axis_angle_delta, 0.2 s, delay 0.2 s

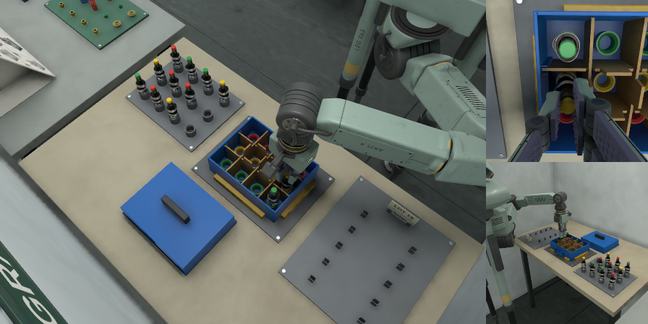R 602 -77 97, 0 0 -100, -13 -99 0, 11. Base. Camera 973 79 890, -38 -29 -88, -57 82 -2

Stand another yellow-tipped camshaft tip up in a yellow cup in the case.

position: 0.0 0.0 -0.1; gripper: 2.3
base: 0.0 0.0 0.0
